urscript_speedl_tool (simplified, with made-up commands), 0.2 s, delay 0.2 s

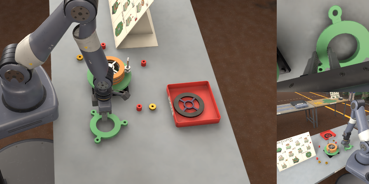R -63 1455 1087, 0 100 0, 15 0 -99, 25. Base. Camera 2277, 4 77 64, 100 -5 0

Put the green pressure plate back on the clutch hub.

speedl(in_tool([0.001, 0.002, -0.007, 0.00, 0.00, 0.00]), a=5)
rq_move(254)
set_base([0.000, 0.000, 0.00])
